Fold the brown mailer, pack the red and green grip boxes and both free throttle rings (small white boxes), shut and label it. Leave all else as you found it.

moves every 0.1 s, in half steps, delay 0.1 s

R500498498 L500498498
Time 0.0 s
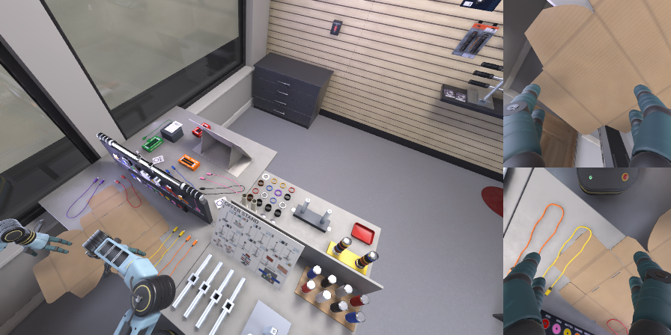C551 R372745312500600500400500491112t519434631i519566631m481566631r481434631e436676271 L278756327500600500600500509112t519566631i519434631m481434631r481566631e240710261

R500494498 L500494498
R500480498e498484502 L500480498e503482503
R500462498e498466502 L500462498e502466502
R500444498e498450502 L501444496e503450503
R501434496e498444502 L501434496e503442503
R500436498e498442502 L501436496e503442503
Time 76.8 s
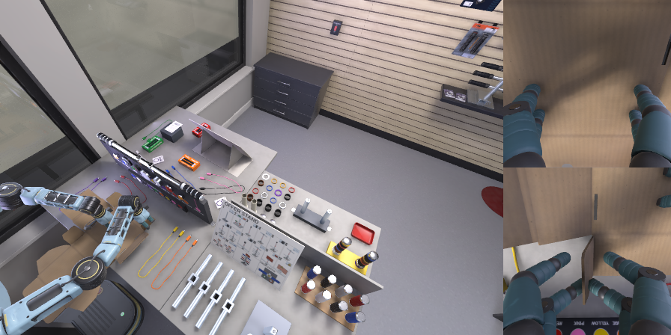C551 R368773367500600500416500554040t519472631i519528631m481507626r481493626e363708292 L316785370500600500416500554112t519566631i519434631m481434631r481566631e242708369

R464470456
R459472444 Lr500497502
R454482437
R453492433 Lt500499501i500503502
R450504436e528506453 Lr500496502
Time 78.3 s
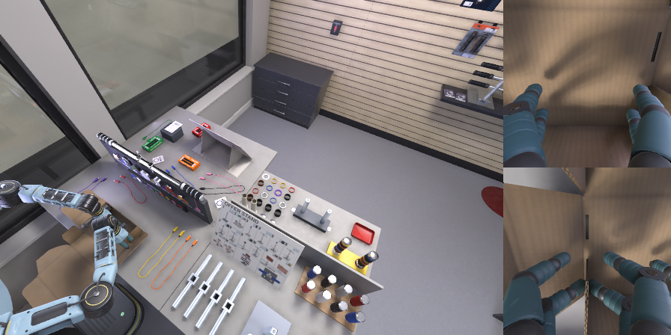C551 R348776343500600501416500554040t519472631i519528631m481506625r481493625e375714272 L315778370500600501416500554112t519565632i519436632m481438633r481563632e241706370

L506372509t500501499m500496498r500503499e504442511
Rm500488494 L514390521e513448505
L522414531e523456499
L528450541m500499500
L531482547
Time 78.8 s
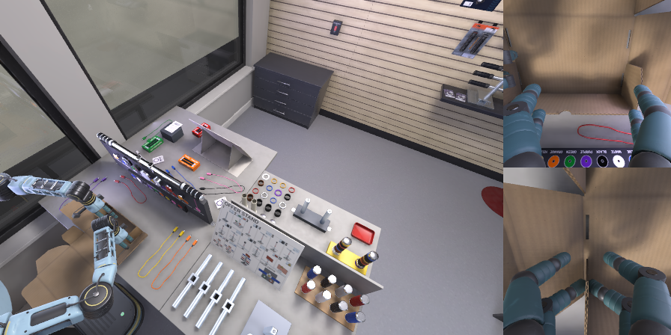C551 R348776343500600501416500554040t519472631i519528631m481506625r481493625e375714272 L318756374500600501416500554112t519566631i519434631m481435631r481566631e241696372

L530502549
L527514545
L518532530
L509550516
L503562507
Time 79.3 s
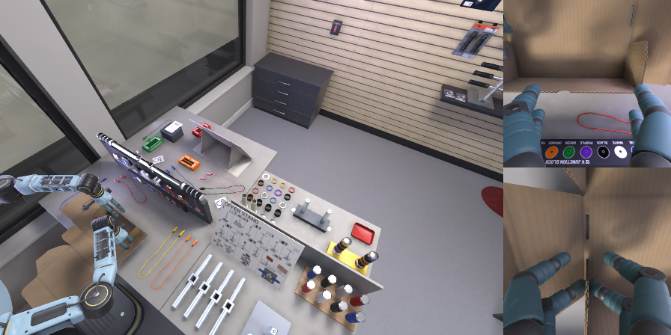C551 R348776343500600501416500554040t519472631i519528631m481506625r481493625e375714272 L323758383499600500416500554112t519566631i519434631m481434631r481566631e248696370

L500566502
L498570500
L498576498
L497586495
L497588495e516538481
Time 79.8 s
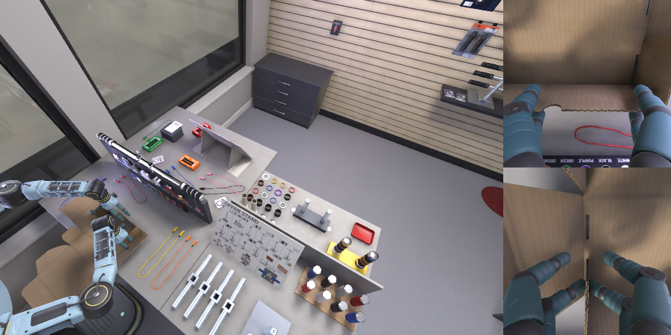C551 R348776343500600501416500554040t519472631i519528631m481506625r481493625e375714272 L324772383500600500416499554112t519566631i519434631m481434631r481566631e250702368

L497574495e512532482
L497554495e511524486
L497538495e504514491
L495530495
L497520497
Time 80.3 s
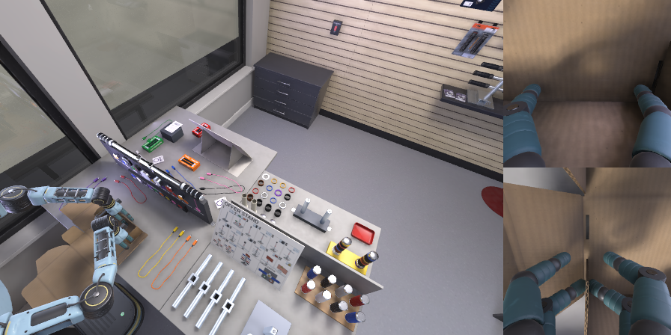C551 R348776343500600501416500554040t519472631i519528631m481506625r481493625e375714272 L323785382500600500416500554112t519566631i519434631m481434631r481566631e252708365

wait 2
Lt500499501
hold
Li500501501
Rm500494497r500507497
Rm500499500r500499500 Lt501498501
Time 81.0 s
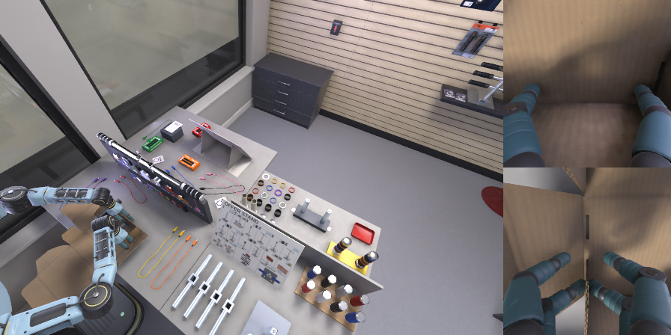C551 R348776343500600501416500554040t519472631i519528631m481506625r481493625e375714272 L323785382500600500416500554112t518567631i519433631m481434631r481566631e252708364

Rt500498500i500502500m500502500r500498500
Rt500497500i500503500m500503500r500497500
R499494496t500499500i500501500
R494478482t500501500 Li500502501
R484472460i500499500m500506502r500494502
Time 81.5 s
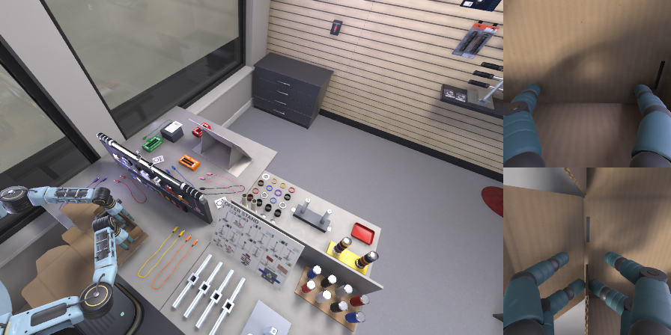C551 R348778342500600500416500554043t519470631i519530631m481509625r481490626e375715272 L323785382500600500416500554112t519567631i519433631m481434631r481566631e252708364

R475476435m500513504r500487504 Lt500497501
R461486412495500503500m500515505r500486504
R449492395486500509500m500513504r500488503
R443496392479500514500r500492502
R444498400474500515500m500505502
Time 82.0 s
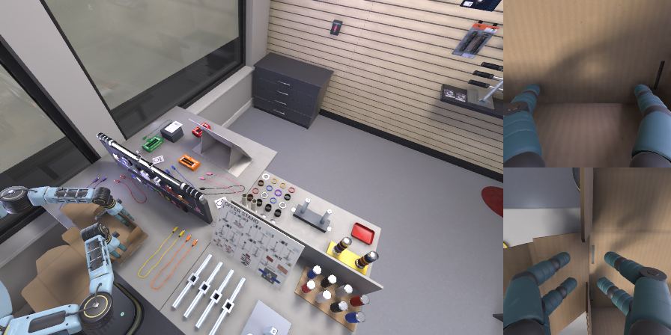C551 R342774329499600498416500554041t519472631i519529631m481523630r481477629e379714263 L323785382499600500416500554112t519566631i519433631m481434631r481566631e252708364

R455500425477500513500m500503501
R471500455
hold
Lt499497500i500503501
hold
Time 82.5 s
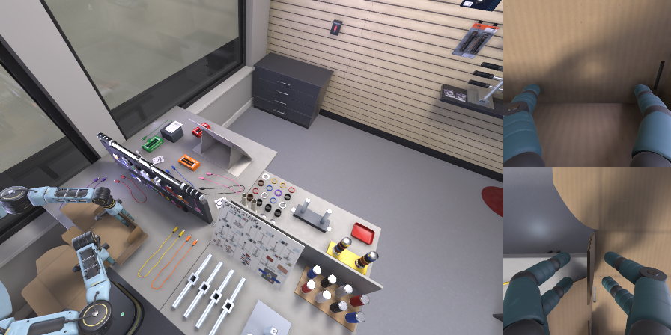C551 R334773315491599486416500554041t519472631i519529631m481528631r481473631e380715259 L323785382499600500416500554112t519566631i519433631m481434631r481566631e252708364

hold
Rt500508500i500492500 Lt500497501r500501499
Rt500515501i500489500 Lt500497502
Rt500515500i500484496
Rt500512499i500484495
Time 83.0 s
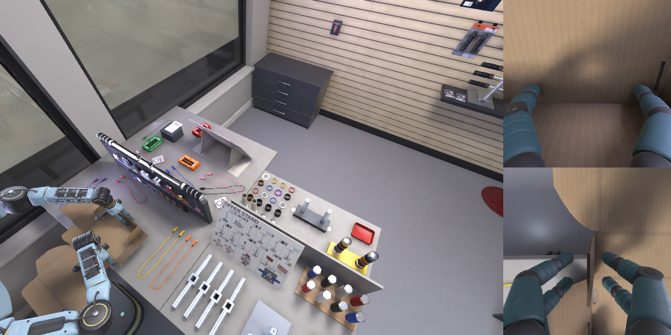C551 R334773315491598485416500554029t519478632i519524631m481528631r481473631e380715259 L323785382500600499416500554112t518567630i519433631m481434631r481566631e252708364

Ri500485494 Li500503501
Rt500503500i500485494 Lt500496502
Ri500486493 Lr500499500
Rt500501500i500486492 Li500504502
Rt500503499i500487491
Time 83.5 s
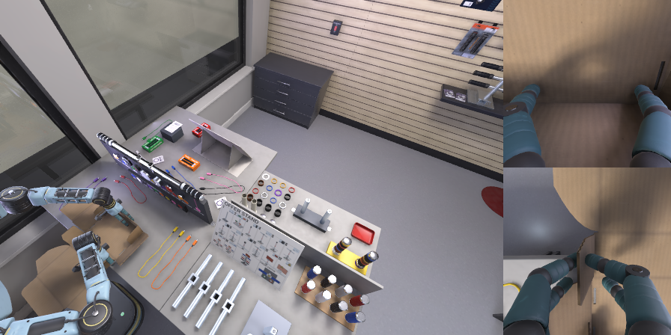C551 R334773315491598485416500554000t519489632i519504625m481528631r481473631e380715259 L323785382499600499416500554112t518567631i519434631m481434631r481566630e252708364

Rt500506498i500487491 Lr500500501
Rt500509497i500487491
Rt500512496i500488491
Rt500514494i500488491 Lt500496502
Rt500517493
Lt500495502
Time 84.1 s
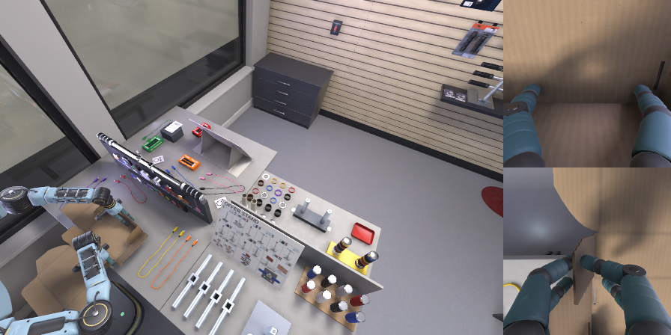C551 R334774315491598485416500554000t518488632i519499622m481528631r481473631e380715259 L323785382499600499416500554112t518567631i519434631m481434631r481566631e252708364

hold
R496498501t500502499
Rt500503498
Rt500505497
Rt500510496 Lt500496501
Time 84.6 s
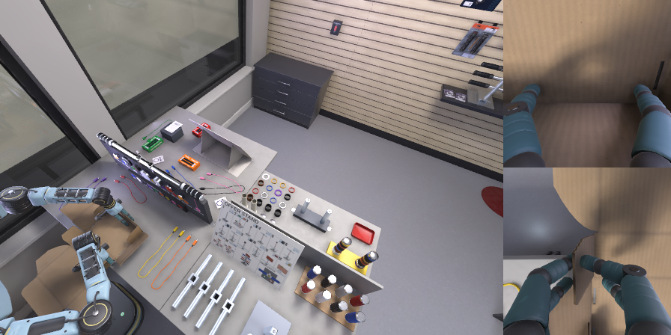C551 R334773315491599485416500554000t518486632i519498621m481528631r481473631e379715259 L323785382499600500416500554112t518566631i519433631m481434631r481566631e252708364

Rt501515494 Li500505502r500500499
Rt501518492
hold
R504492509 Lr500501500
R513480525500502502500t499504499e501488516 Lr500501500
R523472544t499506499e500482527
R531470558t498509498 Lt500495502
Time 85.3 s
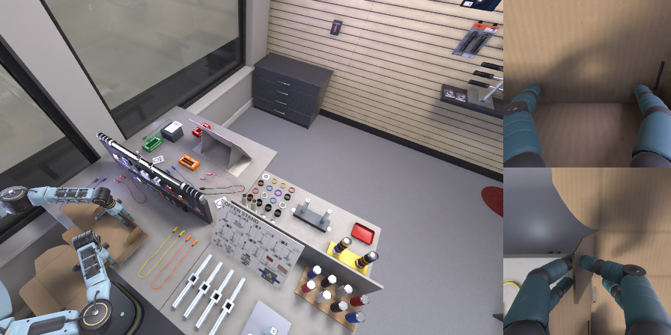C551 R334773316491598485416500554000t519487632i519498621m481528631r481473631e379715260 L323785382500600499416500554112t518566631i519434631m481434631r481566631e252708364

R537476567t498514495 Li500505502
R540484572t499519493
R539498574t499522490 Lt500495502m500499501
R538512573
R536526571 Li500506502
